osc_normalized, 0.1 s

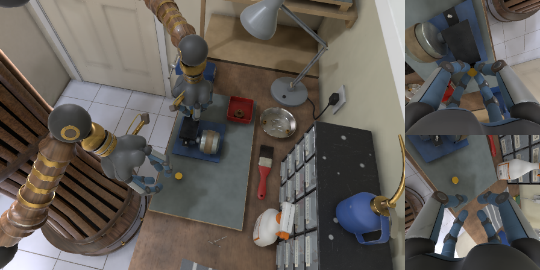R 502 167 200, 53 21 -82, 61 -76 20, 40, tips 0 -30 179, 29 0 179, 0 30 179, -29 0 179. L 430 453 134, 1 0 -100, -69 -73 -1, 18, tips 0 19 179, 19 -2 179, -1 -19 179, -18 0 178. Camera 722 25 876, -24 43 -87, 83 55 4

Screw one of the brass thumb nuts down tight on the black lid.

[0.000, 0.000, 0.000, 0.000, 0.000, 0.000, 0.59, 0.000, 0.000, 0.000, 0.000, 0.000, 0.000, 0.000, 0.000, 0.000, 0.000, 0.000, 0.000, 0.000, 0.000, 0.000, -0.012, 0.008, -0.290, 0.97, 0.000, 0.000, 0.000, 0.000, 0.000, 0.000, 0.000, 0.000, 0.000, 0.000, 0.000, 0.000]
